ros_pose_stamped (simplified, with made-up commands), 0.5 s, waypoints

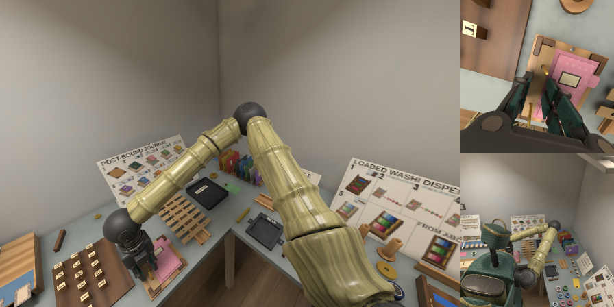R 499 81 33, 1 1 -100, 34 -94 -1, 29. Base. Head -29 30. Camera 129 -44 634, 76 -42 -50, -49 -87 0
pose: {position: {x: 0.4988, y: 0.0810, z: 0.0328}, orientation: {x: -0.985, y: -0.174, z: -0.005, w: 0.004}}
gripper: {position: 0.0286}
base: {forward: 0.0000, left: 0.0000, turn_left: 0.000}
head: {pan: -0.507, tilt: 0.522}

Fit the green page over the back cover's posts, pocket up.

pose: {position: {x: 0.5011, y: 0.0756, z: 0.0817}, orientation: {x: -0.987, y: -0.159, z: -0.004, w: 0.006}}
